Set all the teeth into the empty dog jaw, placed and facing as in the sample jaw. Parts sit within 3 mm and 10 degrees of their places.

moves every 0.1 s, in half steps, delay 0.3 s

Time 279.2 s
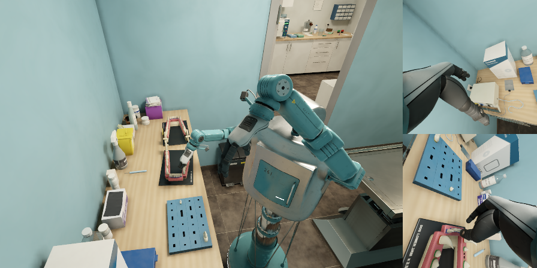C536 R472743487470594517456502410010t516529624i515565625m506543574e553713538 L526608357495600495568508573096t515512623i521394624m504394625e598611381

R497508457498428501500e433484489
R497508457497428500500
R497510457499430498500
R497510457500430500500
R495512458500430500500
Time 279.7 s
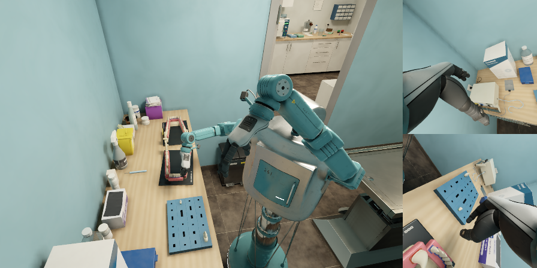C536 R471745473467594492526501403010t516529624i515565625m506543574e534705538 L526608357495600495568508573096t515512623i521394624m504394625e598611381

R494514456500430500500
R494514456499430498500
R494516459499430498500
R494518459500432500500
R493520455498430501500
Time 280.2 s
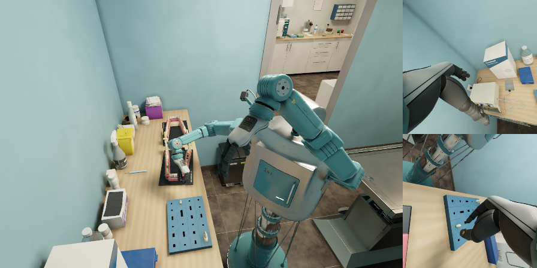C536 R470748461479594474579501439010t516529624i515565625m506543574e512698527 L526608357495600495568508573096t515512623i521394624m504394625e598611381

R496522452498432501500
R497524457500440500500e465514408
R496524465500452500500e471498426
R496520478500470500500e481494452
R497518490500484500500e490496475
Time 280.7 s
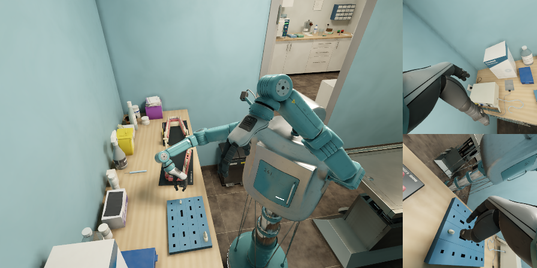C536 R470754449499594465600500497010t516529624i515565625m506543574e499702504 L526608357495600495568508573096t515512623i521394624m504394625e598611381

R500512497
hold
hold
hold
R499518498501500502500
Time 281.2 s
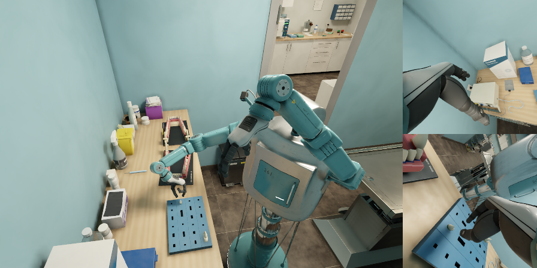C536 R469758446507594466598499517010t516529624i515565625m506543574e496702497 L526608357495600495568508573096t515512623i521394624m504394625e598611382

R499538498
R499550498
R499552498
R499540498
R500526500
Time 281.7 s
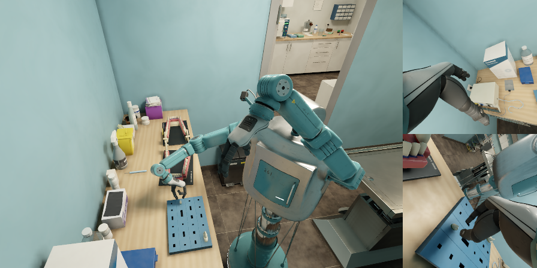C536 R469765445506594466599500517010t516529624i515565625m506543574e497704494 L526608357495600495568508573096t515512623i521394624m504394625e598611382

R498514501
R500508500
hold
R500502500
Rt499505500i500495500
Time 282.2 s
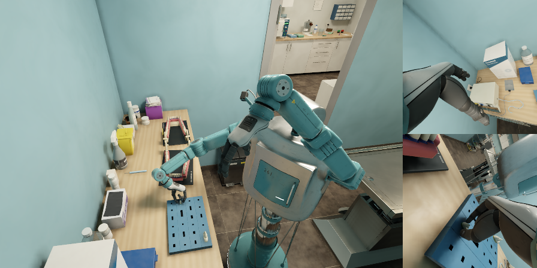C536 R469771445506594467599500517010t516529624i515565625m506543574e497706491 L526608357495600495568508573096t515512623i521394624m504394625e598611382

Rt500505500
Rt500505500i500495500
Rt501505500i501494500
Rt500505500i501494500
Rt500505500i501494500
Rt500502499i501496499
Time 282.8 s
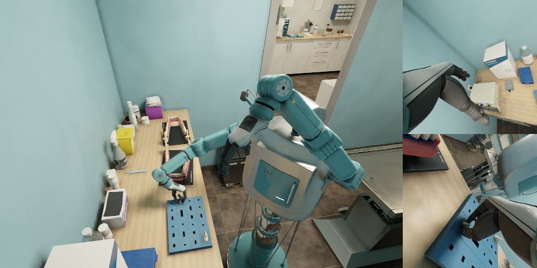C536 R469771445506594467599500517004t515533625i515561626m506543574e497706491 L526608357495600495568508573096t515512623i521394624m504394625e598611382

Rt500506498i501492497m500500498
Rt501507497m500500497
Rt501509497i501491497
Rm500500497
Rt501508498m500500497
